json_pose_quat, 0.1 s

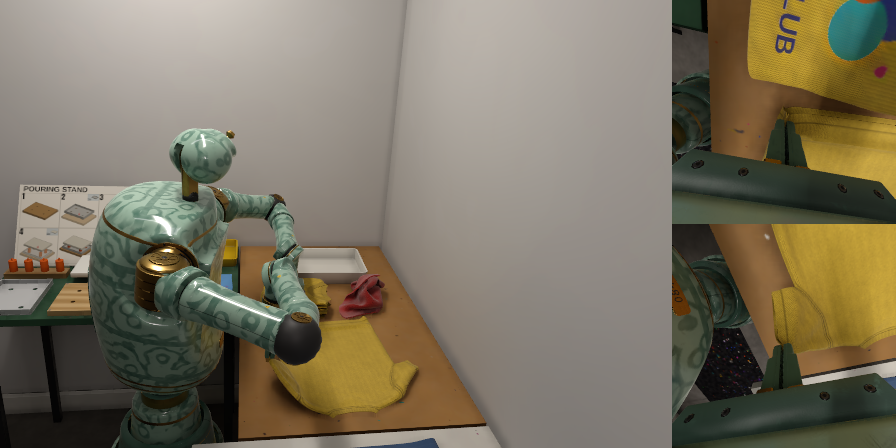R 289 -100 123, -9 -2 -100, 100 3 -9, 2. L 302 212 47, -6 -1 -100, 99 11 -6, 2. Base. Camera 357 -1231 878, 6 94 -34, 100 -4 7
{"right": {"position": [0.289, -0.100, 0.123], "rotation": [0.025, -0.697, -0.716, 0.036], "gripper": 0.002}, "left": {"position": [0.302, 0.212, 0.047], "rotation": [0.019, -0.666, -0.745, 0.027], "gripper": 0.002}, "base": [0.000, 0.000, 0.000]}

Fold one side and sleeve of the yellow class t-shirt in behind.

{"right": {"position": [0.305, -0.097, 0.133], "rotation": [0.024, -0.697, -0.716, 0.036], "gripper": 0.000}, "left": {"position": [0.307, 0.212, 0.051], "rotation": [0.022, -0.663, -0.747, 0.035], "gripper": 0.000}}
